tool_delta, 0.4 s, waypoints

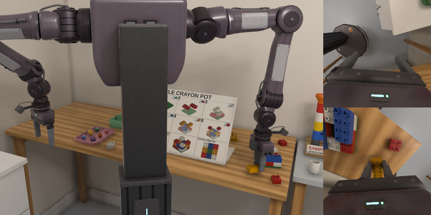R 393 619 1146, 0 100 0, 19 0 -98, 30. L -472 528 1203, 0 100 0, -70 0 71, 110. Base. Camera 663, 0 31 95, 100 -1 0

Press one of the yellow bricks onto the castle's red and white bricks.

R518467462501500454489 L501500501 B500500500
